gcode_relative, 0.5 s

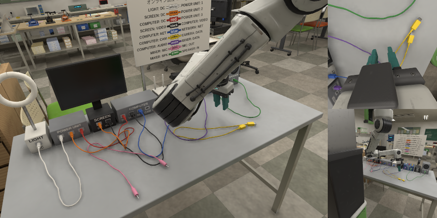R 626 -113 882, 5 -20 -98, -97 -23 0, 31. Base. Camera 38 461 1371, 76 -37 -53, -48 -88 -7

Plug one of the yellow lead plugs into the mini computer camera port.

G91 G1 X-78.6 Y-56.9 Z-15.0 A0.2 B0.2 C-30.4 S30.9
